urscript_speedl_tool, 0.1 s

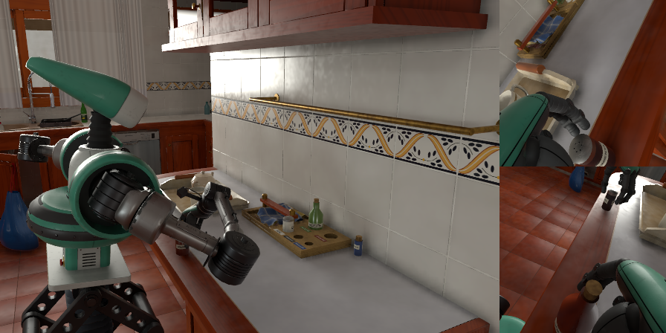R -218 542 1257, -32 94 -13, -43 -2 90, 69, tips 15 5 124, 24 89 126, 7 89 125, -10 41 66, -22 39 59. L -410 541 1603, 3 100 -1, -98 3 18, 54, tips 15 -12 124, 24 -81 125, 6 -82 125, -10 -40 66, -21 -39 60. Base. Camera 591, 0 23 97, 100 1 0

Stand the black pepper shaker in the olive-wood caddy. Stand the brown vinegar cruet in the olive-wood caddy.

speedl(in_tool([0.000, 0.000, 0.000, 0.00, 0.00, 0.00]), a=5) # right
rq_move(76) # right
set_thumb([-0.005, 0.028, 0.000]) # right
set_index([0.000, -0.023, 0.000]) # right
set_middle([0.000, -0.027, 0.000]) # right
set_ring([0.000, 0.000, 0.000]) # right
set_little([0.000, 0.000, 0.000]) # right
speedl(in_tool([0.000, 0.000, 0.000, 0.00, 0.00, 0.00]), a=5) # left
rq_move(116) # left
set_thumb([-0.001, -0.029, 0.001]) # left
set_index([0.000, 0.026, 0.000]) # left
set_middle([0.000, 0.025, 0.000]) # left
set_ring([0.000, 0.000, 0.000]) # left
set_little([0.000, 0.000, 0.000]) # left
set_base([0.000, 0.000, 0.00])
